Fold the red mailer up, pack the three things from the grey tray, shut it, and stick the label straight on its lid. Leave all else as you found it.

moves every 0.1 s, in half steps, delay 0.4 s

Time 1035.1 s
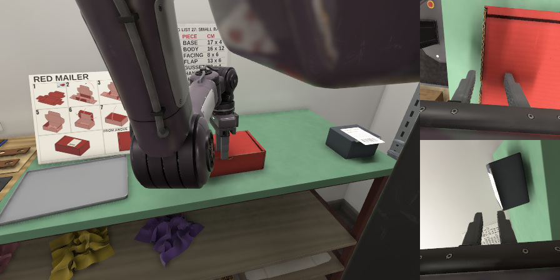C529 R634583390480508598486598489023e646505307 L508590392502600492478508597045e487537310

hold
R497500497
hold
hold
hold
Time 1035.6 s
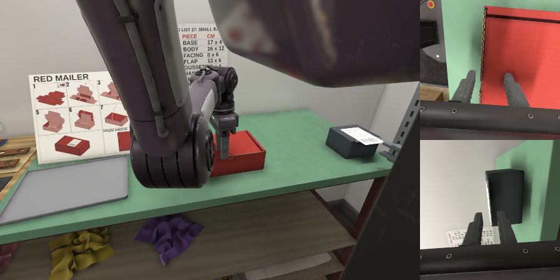C529 R634588397480507598502600493023e643510309 L508590392502600492478508597045e487536310

Le493500498
hold
hold
R495498518 L500500497e493502498
R490498548 L500490497
R487498556 L500470497
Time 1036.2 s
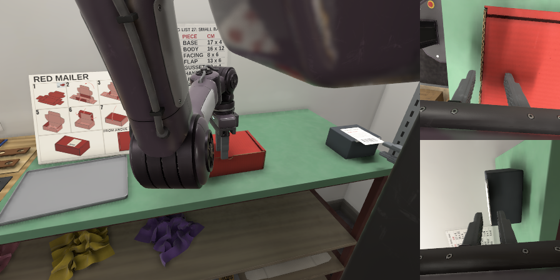C529 R634588397480507598502600493023e643511309 L508590392502600492478508597045e486536310

R489498541 L499444499
R494496520 L499450499
L499476496
hold
hold
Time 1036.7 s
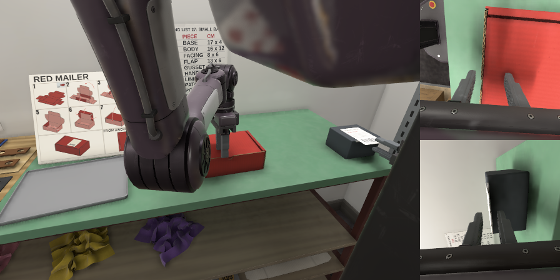C529 R632588406480507598501600493023e642512314 L509585392502600491478509597045e486537309

hold
hold
R499498499500500500478 L499498499500500500460
L499498499500500500460
L499498499500500500460
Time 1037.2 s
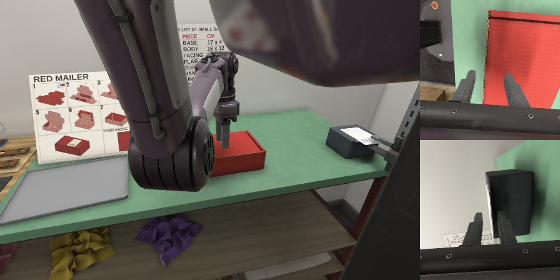C529 R632588408480507598501600493023e643512314 L508580392502600492478509597045e486537309

hold
hold
L500500497500500500470
hold
hold
